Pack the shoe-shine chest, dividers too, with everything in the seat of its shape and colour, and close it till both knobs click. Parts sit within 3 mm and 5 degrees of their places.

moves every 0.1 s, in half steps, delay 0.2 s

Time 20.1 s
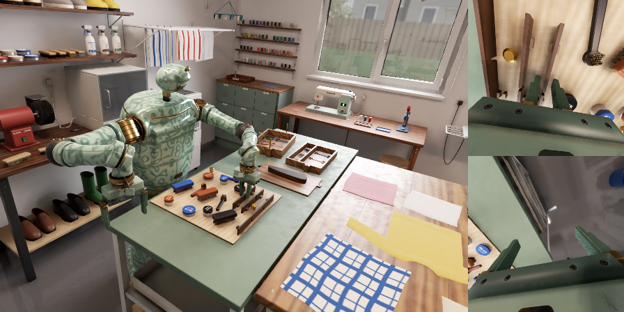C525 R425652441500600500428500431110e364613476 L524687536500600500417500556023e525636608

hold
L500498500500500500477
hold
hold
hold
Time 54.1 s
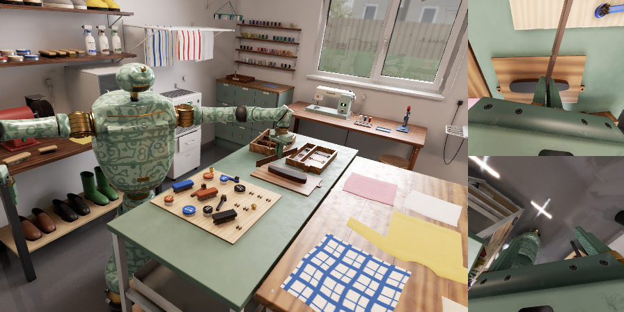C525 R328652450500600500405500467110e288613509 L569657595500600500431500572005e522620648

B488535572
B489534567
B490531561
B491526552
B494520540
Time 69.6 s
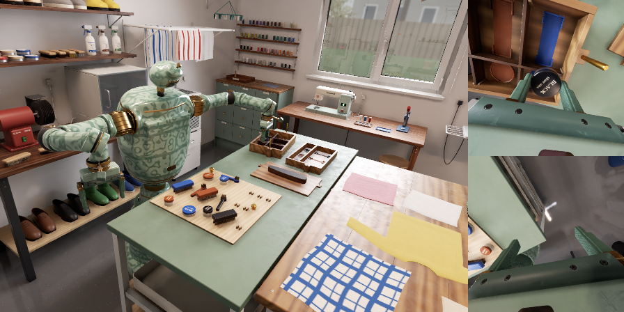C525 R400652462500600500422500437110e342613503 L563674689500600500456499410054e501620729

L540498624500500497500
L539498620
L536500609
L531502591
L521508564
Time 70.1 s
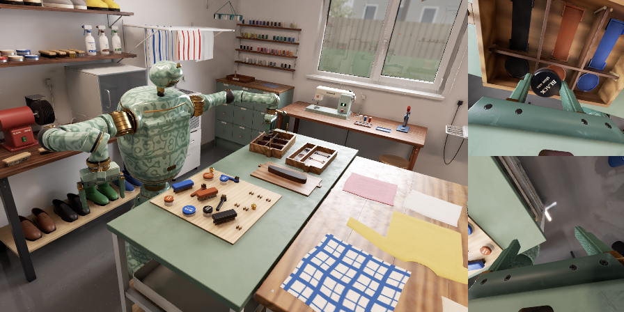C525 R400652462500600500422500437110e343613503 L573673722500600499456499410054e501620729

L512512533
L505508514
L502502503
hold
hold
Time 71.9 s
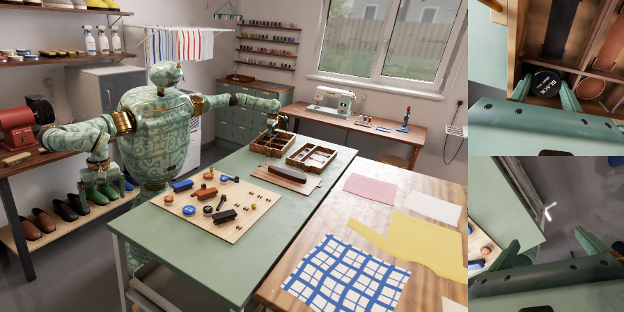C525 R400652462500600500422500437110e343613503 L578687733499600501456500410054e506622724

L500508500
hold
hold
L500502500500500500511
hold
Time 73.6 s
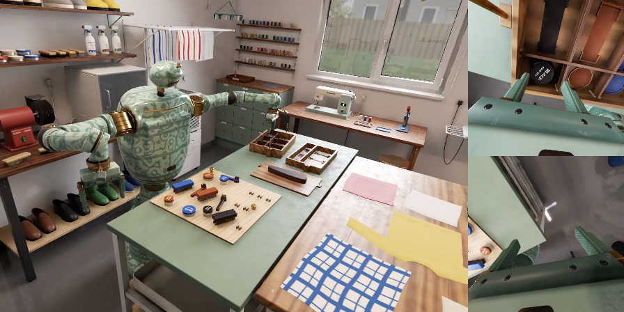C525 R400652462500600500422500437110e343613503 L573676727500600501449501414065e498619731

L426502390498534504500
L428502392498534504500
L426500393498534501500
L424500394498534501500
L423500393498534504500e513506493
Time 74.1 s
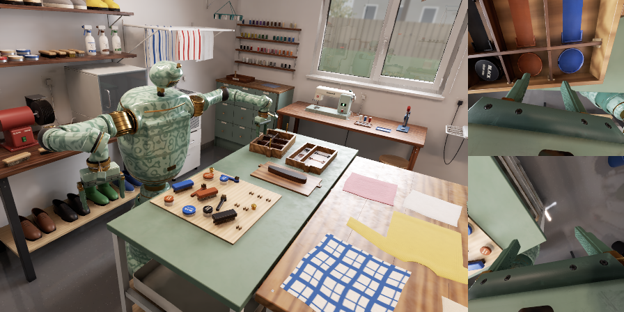C525 R400652462500600500422500437110e343613503 L554675698501600502425502434062e491616735

L425502392498534504500e525514487
L428500392498534501500
L426500393500534503497
L425502392500534503500
L425502392500534503500
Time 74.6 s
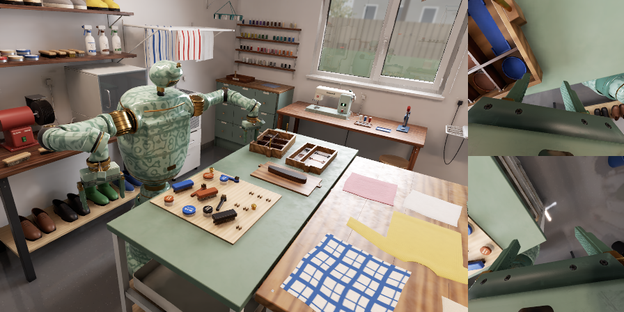C525 R400652462500600500422500437110e342613503 L536675673501600501409501458062e496618733

L427500395498534501500
L425500396498534501500
L425500396500534503500
L427500395500534503500
L426500393498534501500
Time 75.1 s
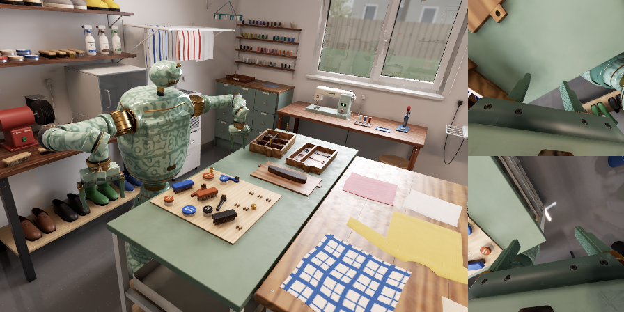C525 R400652462500600500422500437110e342613503 L516675644501600501401501488059e514623715

L426498393498534501500
L427498395498534501500
L428500396498532501497
L427500395500534503500
L426498393498534501500
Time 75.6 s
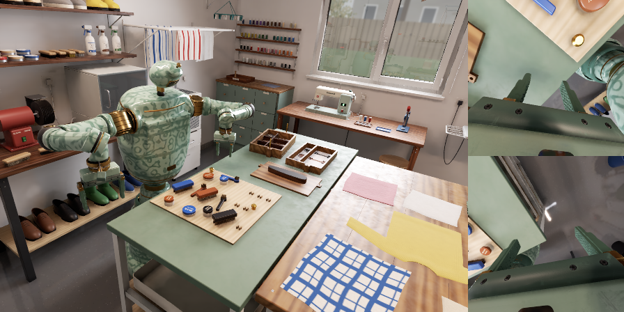C525 R400652462500600500422500437110e342613503 L495675612501600501403500523058e531627670

L427500395498534501500
L427498395497534502500e461512370
L426498393497534502500e451516377
L426500393498534501500e440514385
L426500393498534501500e430514392
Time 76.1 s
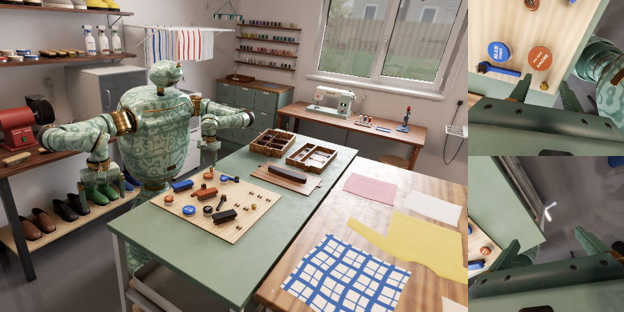C525 R400652462500600500422500437110e343613503 L476675583500600501415499552056e523628632

L429500398498532501500e424516404
L436502408497528500500e426518420
L447506422496522501497
L464512450496516501497
L480514472498510501500
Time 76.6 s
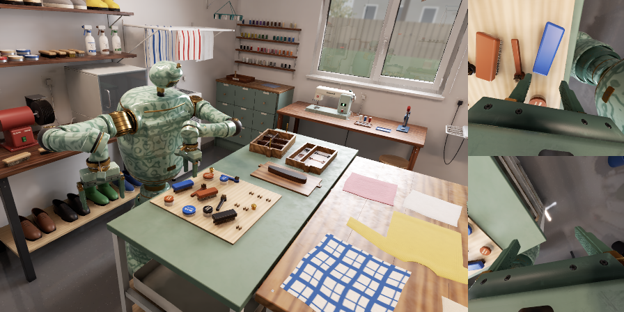C525 R400652462500600500422500437110e343613503 L457675556500600501433499575056e503632608

L493510490498506501500
hold
L500500500
hold
hold
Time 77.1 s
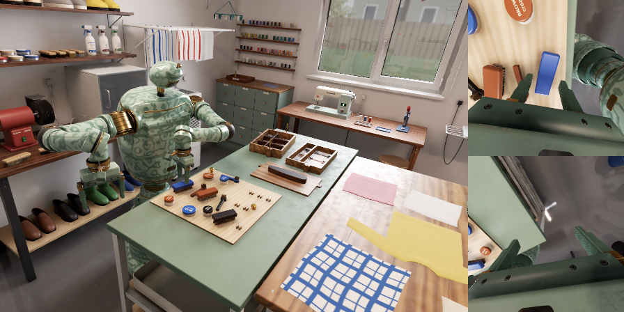C525 R400652462500600500422500437110e343613503 L453677551500600500439500579053e499634605

hold
L500508500
L497520500499498498500
L497532500
L500536500
L500532500
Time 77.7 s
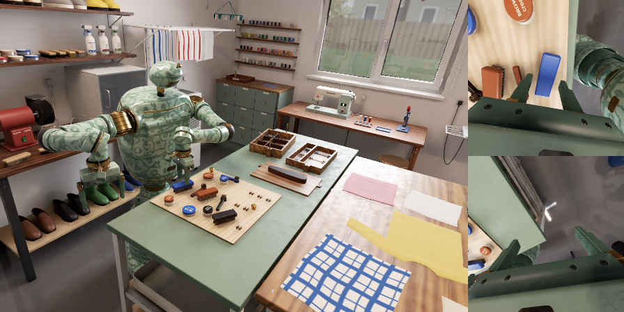C525 R400652462500600500422500437110e343613503 L453680550500600500438500579053e499636606

L498520501
L498508501
hold
L501500502
L501500502500500500473
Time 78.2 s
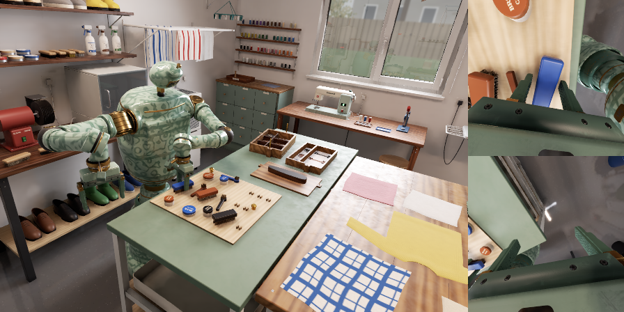C525 R400652462500600500422500437110e343613503 L453686550500600500438500579053e498641606

hold
hold
hold
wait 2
L498486501
L501470502e503484498
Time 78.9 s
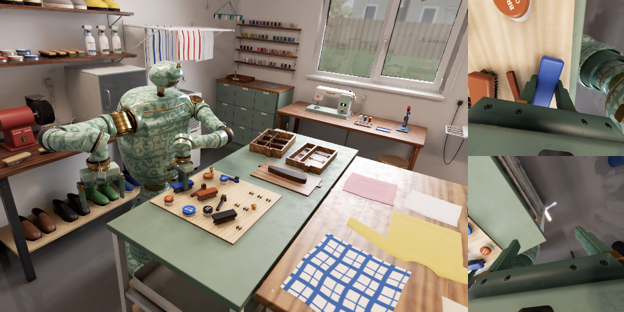C525 R400652462500600500422500437110e343613503 L453687550500600500438500579035e498641606

L506446508e511468502
L516426518
L535420539500508500500
L554426558501516502500
L571444575503522500500
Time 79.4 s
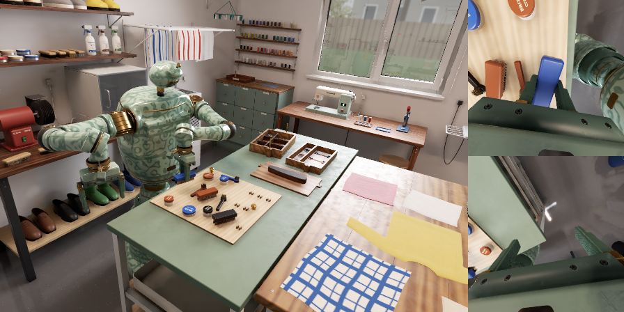C525 R400652462500600500422500437110e343613503 L456674553500600499439501579035e501633607

L582464587502524499500e571484582
L588478592502524499500e569502596
L588488592503524500500e561504602
L585490591504522499500e552504603
L588492595503522498500e546498615
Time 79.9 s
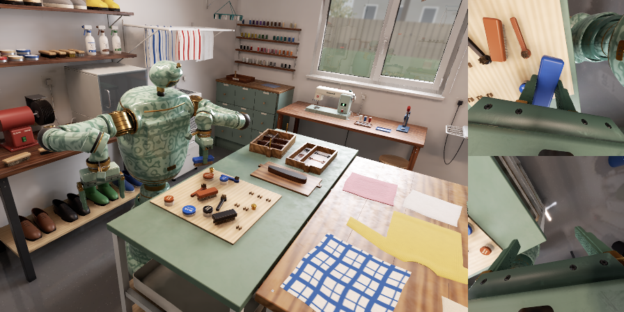C525 R400652462500600500422500437110e343613503 L476662574500600498456501590035e519626626

L588492592502524499500e536490622
L588490592502524499500e525486625
L588490592502522499500e514490626
L588490592502522499500e501494622
L586490593502524499500e491492617
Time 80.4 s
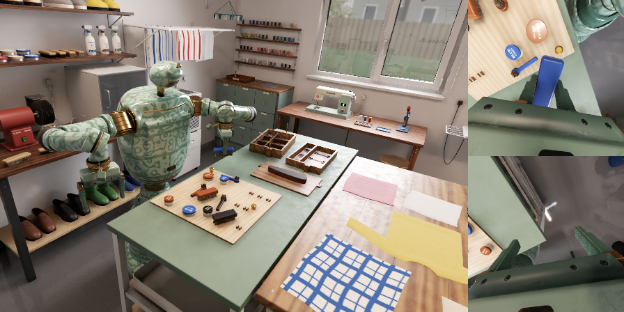C525 R400652462500600500422500437110e343613503 L503660601500600499479501598035e531625665

L585490591502524499500e483494613
L588490592502524499500e476500604
L588490592502522499500
L588490592502522499500
L588490592502524499500
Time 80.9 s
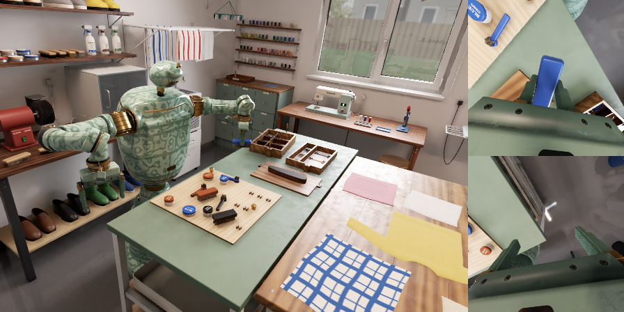C525 R400652462500600500422500437110e342613503 L526657626500600499500501600035e526625695

L587492590502524499500
L588490592502522499500
L588490592502522499500
L590490595500524497500
L589498594500524497500
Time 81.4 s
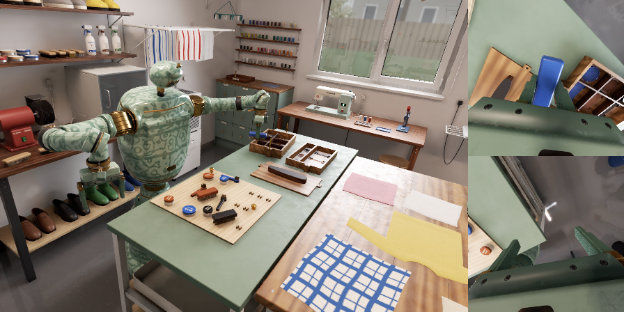C525 R400652462500600500422500437110e342613503 L550654650499600499522501598035e518624710

L587506590503524498500
L581528582503522498500
L572550574500522497500
L551568554500514497500
L529572533
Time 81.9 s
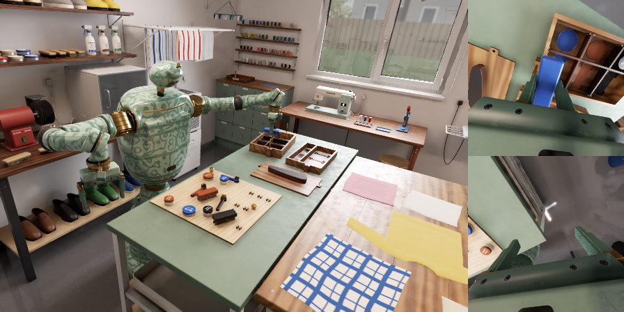C525 R400652462500600500422500437110e342613503 L572660673499600499543501590035e516626713

L513558515
L505538507
L500518503
hold
hold
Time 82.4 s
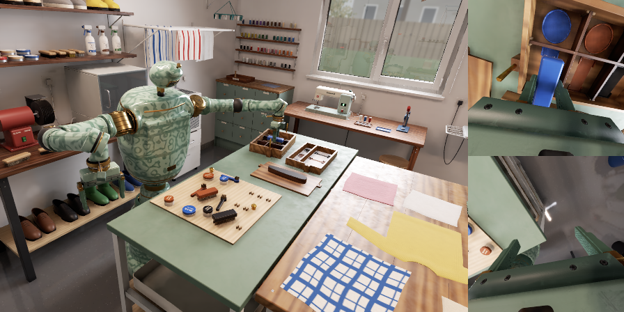C525 R400652462500600500422500437110e342613503 L576673677500600500544500590035e515629714

L500500500
hold
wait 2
L500508500501500502500
L502518499
L502532499
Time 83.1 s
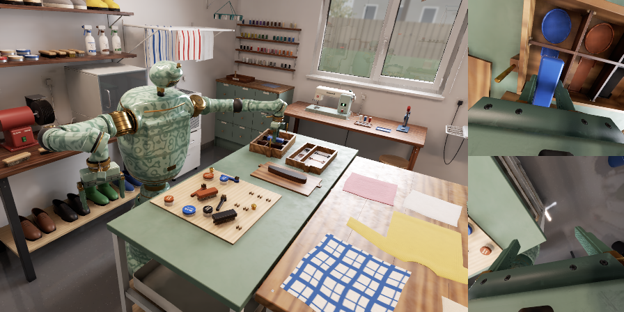C525 R400652462500600500422500437110e343613503 L576673677500600500544500590035e515629714

L499542498
L497542500
L500534500e497516500
L500522500
L498512501
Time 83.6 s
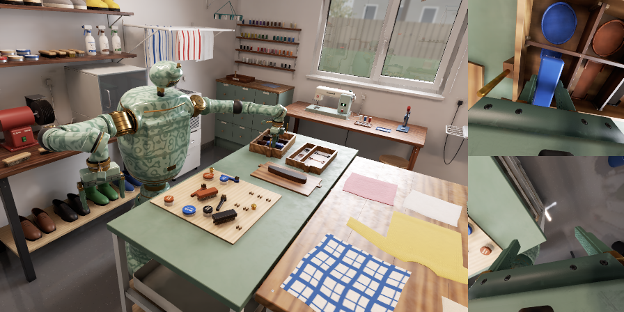C525 R400652462500600500422500437110e343613503 L577683677499600501544500590035e515633714

L498508501
L498512501
L500508500
hold
hold
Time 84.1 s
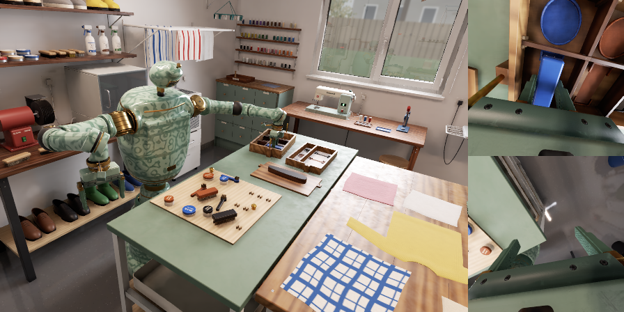C525 R400652462500600500422500437110e343613503 L576687677500600500544500590035e514634714

L500502500500500500510
hold
hold
hold
hold
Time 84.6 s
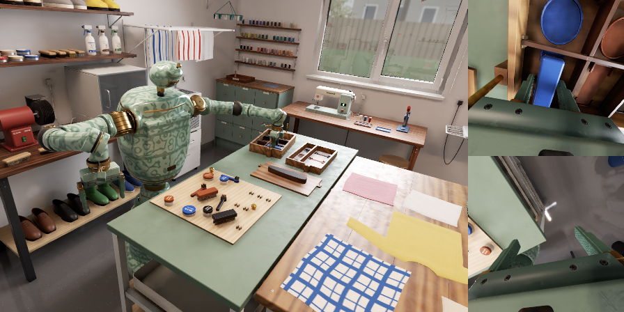C525 R400652462500600500422500437110e343613503 L577687677499600500544500590045e515634714

hold
L498488501
L498472501
L498446501
L498422501
L499408498
L494406492500498500500
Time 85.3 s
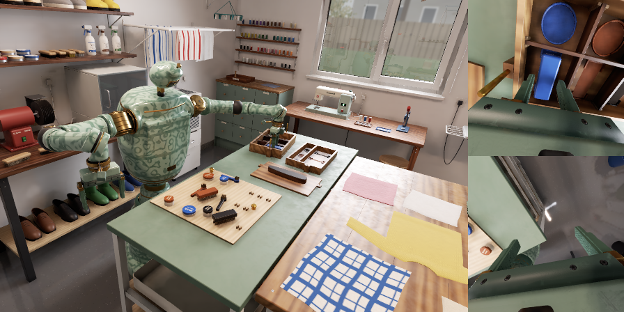C525 R400652462500600500422500437110e343613503 L576679677500600500544500590045e515632714

L476418466500492500500
L456438438501486502500
L442470416501482502500
L433496400501478502503
L429510398500478503500
